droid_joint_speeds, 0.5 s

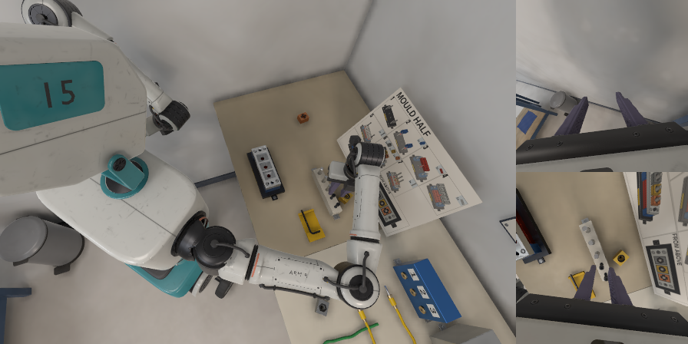R joints 81 74 -71 98 -91 101 3, 430 -438 982, 0 0 -100, 35 -94 0, 30. L joints 142 9 -122 128 -53 95 162, 274 227 1066, 1 73 -69, 96 -21 -20, 67. Torso joints 371. Base. Camera 34 -355 1780, 36 21 -91, 52 -85 1

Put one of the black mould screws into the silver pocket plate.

[-0.08, 0.01, -0.03, 0.01, -0.03, -0.11, 0.00, 0.77, 0.00, 0.00, 0.00, 0.00, 0.00, 0.00, 0.00, 0.48, 0.000, 0.000, 0.000, 0.000]
